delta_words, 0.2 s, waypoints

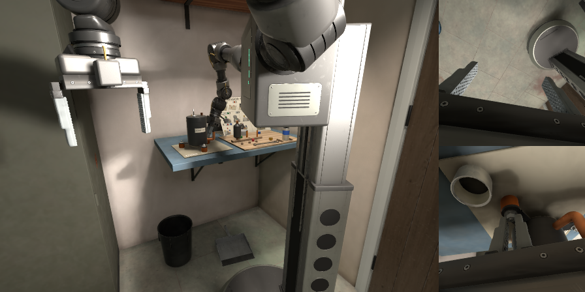R -84 298 1250, -38 89 -24, 54 0 -84, 13. L -190 73 352, 0 100 0, 74 0 68, 110. Base. Camera 356, -1 28 96, 100 3 0

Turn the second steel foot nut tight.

R near 1 cw 23 close 12 L left 1 B500500500
